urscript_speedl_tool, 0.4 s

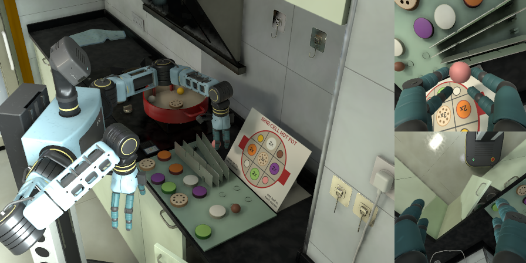R -183 875 891, 0 100 0, 17 0 98, 112, tips 19 -66 131, 19 66 131, -19 66 131, -19 -66 131. L 88 1051 1416, 3 100 -1, -8 1 100, 32, tips 19 24 131, 19 -24 131, -19 -20 130, -19 21 130. Base. Camera 1213, 0 58 82, 100 0 0

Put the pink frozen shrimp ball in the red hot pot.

speedl(in_tool([0.000, 0.001, 0.000, 0.00, 0.00, 0.00]), a=5) # right
rq_move(0) # right
set_thumb([0.000, 0.000, 0.000]) # right
set_index([0.000, 0.000, 0.000]) # right
set_middle([0.000, 0.000, 0.000]) # right
set_ring([0.000, 0.000, 0.000]) # right
speedl(in_tool([0.079, 0.177, -0.022, 0.02, 0.00, -0.67]), a=5) # left
rq_move(216) # left
set_thumb([0.000, 0.000, 0.000]) # left
set_index([0.000, 0.000, 0.000]) # left
set_middle([0.000, 0.000, 0.000]) # left
set_ring([0.000, 0.000, 0.000]) # left
set_base([0.000, 0.000, 0.000])
